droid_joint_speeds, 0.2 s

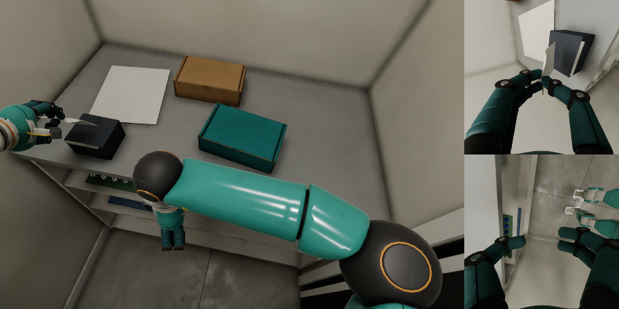R joints 110 45 -86 97 -77 80 68, 455 -44 120, 4 1 -100, -99 -10 -4, 46, tips 0 -32 129, 12 31 130, -12 31 131. L joints 99 72 -81 101 -126 59 -119, 653 266 211, 78 6 -62, -62 10 -78, 0, tips 0 7 145, 12 -6 146, -12 -5 147. Torso joints 472. Base. Camera 283 -135 667, 55 -4 -83, 3 -100 7

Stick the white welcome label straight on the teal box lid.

[0.02, 0.04, 0.01, 0.09, -0.01, -0.01, 0.06, 0.63, 0.000, 0.000, 0.000, 0.000, 0.000, 0.000, 0.000, 0.000, 0.000, 0.02, 0.04, 0.01, 0.09, -0.02, 0.04, 0.04, 1.00, 0.000, 0.000, 0.000, 0.000, 0.000, 0.000, 0.000, 0.000, 0.000, 0.000, 0.194, 0.020, -0.12]
